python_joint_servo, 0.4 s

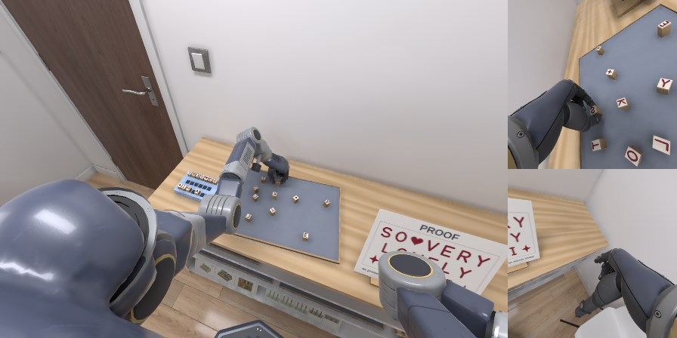R joints -13 59 71 127 -42 -99 -46, 335 -444 256, 0 0 -100, 68 -73 0, 72, tips 15 -12 123, 15 106 124, 6 44 75, -10 40 66, -22 39 60. L joints 14 48 8 39 31 -81 -83, 614 250 38, 0 0 -100, -50 87 0, 4, tips 15 -34 125, 15 -62 125, 6 -44 71, -10 -40 63, -21 -39 57. Torso joints 640. Base. Head 32 47. Camera 102 43 700, 57 36 -73, 53 -85 0
right.servo_j([-0.229, 1.023, 1.237, 2.225, -0.741, -1.726, -0.796])
right.gripper.move(0.072)
right.move_thumb(0.015, -0.012, 0.123)
right.move_index(0.015, 0.106, 0.124)
right.move_middle(0.006, 0.044, 0.075)
right.move_ring(-0.010, 0.040, 0.066)
right.move_little(-0.022, 0.039, 0.060)
left.servo_j([0.241, 0.837, 0.142, 0.679, 0.539, -1.412, -1.455])
left.gripper.move(0.004)
left.move_thumb(0.015, -0.034, 0.125)
left.move_index(0.015, -0.062, 0.125)
left.move_middle(0.006, -0.044, 0.071)
left.move_ring(-0.010, -0.040, 0.063)
left.move_little(-0.021, -0.039, 0.057)
torso.move(0.640)
base.move(0.000, 0.000, 0.000)
head.move(0.560, 0.821)

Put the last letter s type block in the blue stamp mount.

right.servo_j([-0.229, 1.023, 1.237, 2.226, -0.742, -1.727, -0.797])
right.move_index(0.016, 0.106, 0.124)
right.move_ring(-0.010, 0.041, 0.067)
right.move_little(-0.021, 0.040, 0.061)
left.servo_j([0.282, 0.728, 0.169, 1.022, 0.512, -1.559, -1.268])
left.gripper.move(0.000)
left.move_thumb(0.016, -0.042, 0.123)
left.move_index(0.017, -0.054, 0.123)
left.move_middle(0.006, -0.044, 0.067)
left.move_ring(-0.010, -0.040, 0.059)
left.move_little(-0.020, -0.039, 0.055)
